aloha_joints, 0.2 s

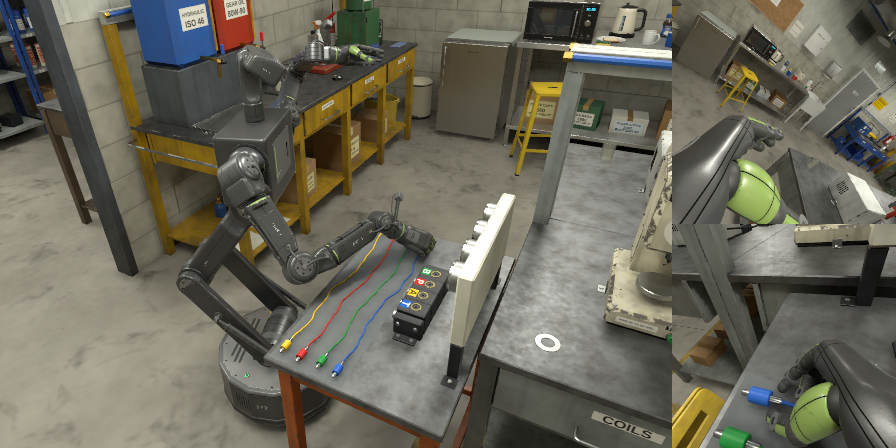R joints 36 21 -49 93 18 -55 85, 573 -13 14, 19 63 -75, 95 -31 -2, 11, tips 15 28 124, 15 64 125, 6 43 74, -10 41 66, -21 39 60. L joints 42 105 15 139 66 -91 149, 352 388 525, 97 -14 -21, -14 -99 1, 96, tips 15 12 123, 21 -106 124, 4 -106 125, -13 -107 122, -28 -104 102. Torso joints 403. Base. Camera 570 -1361 947, -18 82 -54, 98 20 -3
[0.733, 1.832, 0.268, 2.423, 1.145, -1.597, 2.600, 1.00, 0.015, 0.012, 0.123, 0.021, -0.106, 0.124, 0.004, -0.106, 0.125, -0.013, -0.107, 0.122, -0.028, -0.104, 0.102, 0.629, 0.371, -0.848, 1.632, 0.310, -0.956, 1.488, 0.11, 0.015, 0.028, 0.124, 0.015, 0.064, 0.125, 0.006, 0.043, 0.074, -0.010, 0.041, 0.066, -0.021, 0.039, 0.060, 0.403, 0.000, 0.000, 0.000]

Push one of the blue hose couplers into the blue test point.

[0.732, 1.832, 0.268, 2.423, 1.145, -1.597, 2.600, 1.00, 0.015, 0.012, 0.123, 0.021, -0.106, 0.124, 0.004, -0.106, 0.125, -0.013, -0.107, 0.122, -0.028, -0.104, 0.102, 0.629, 0.371, -0.848, 1.631, 0.310, -0.956, 1.488, 0.04, 0.015, 0.033, 0.124, 0.015, 0.060, 0.125, 0.006, 0.043, 0.074, -0.010, 0.041, 0.066, -0.021, 0.039, 0.060, 0.403, 0.000, 0.000, 0.000]
